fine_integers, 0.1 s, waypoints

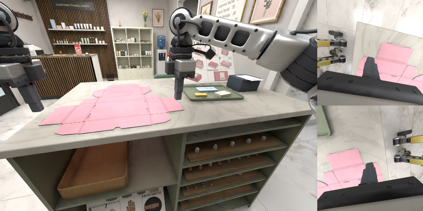R 494 -161 963, 0 0 -100, -100 -1 0, 0. L 493 257 964, 0 0 -100, 100 0 0, 0. Base. Head -12 27. Camera 130 -18 1121, 87 -18 -45, -20 -98 0
49433,-16113,96312,-22285,22114,-44,0,49346,25692,96351,-22204,-22206,-82,0,0,0,0,-2020,4679

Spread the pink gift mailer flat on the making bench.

49571,-15938,94712,-22302,22112,115,36,49445,25672,94751,-22182,-22260,-3,43,-1,1,3,-1963,4698
